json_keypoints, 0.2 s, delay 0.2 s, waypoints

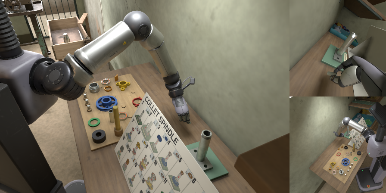R 342 -508 85, 12 -26 -96, -90 -44 1, 1, tips 13 30 104, 13 51 105, 6 36 58, -9 34 51. Base. Camera -319 -584 730, 72 30 -62, 37 -93 -1
{"arm": {"points": [327.6, -476.2, 200.1, 351.9, -503.2, 85.3, 332.8, -512.7, 85.4], "thumb": [13.1, 29.8, 104.3], "index": [13.0, 51.1, 105.2], "middle": [5.7, 36.4, 57.6], "ring": [-8.6, 34.5, 50.9]}, "base": [0.0, 0.0, 0.000]}

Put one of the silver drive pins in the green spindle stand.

{"arm": {"points": [312.1, -538.1, 204.2, 311.5, -524.3, 84.5, 297.3, -540.2, 84.6], "thumb": [12.6, 32.5, 103.1], "index": [13.4, 48.3, 104.0], "middle": [5.6, 36.6, 56.1], "ring": [-8.6, 34.5, 51.7]}, "base": [0.2, 0.0, 0.000]}
